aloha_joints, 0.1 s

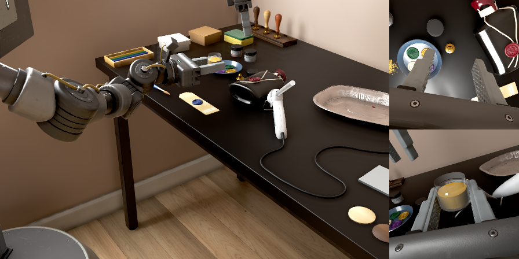R joints 51 -16 -101 63 45 -35 -131, 585 274 123, 83 56 0, 56 -83 0, 36. L joints 109 40 -121 68 -69 14 125, 648 452 163, 18 2 -98, 12 -99 0, 52. Torso joints 659. Camera 762 -927 614, -17 85 -50, 98 19 -2
[1.896, 0.705, -2.118, 1.185, -1.200, 0.248, 2.189, 0.47, 0.898, -0.284, -1.764, 1.096, 0.782, -0.612, -2.292, 0.33, 0.659]

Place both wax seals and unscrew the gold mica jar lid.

[1.935, 0.783, -2.074, 1.456, -1.124, 0.183, 1.983, 0.47, 0.898, -0.283, -1.764, 1.097, 0.782, -0.613, -2.292, 0.24, 0.659]
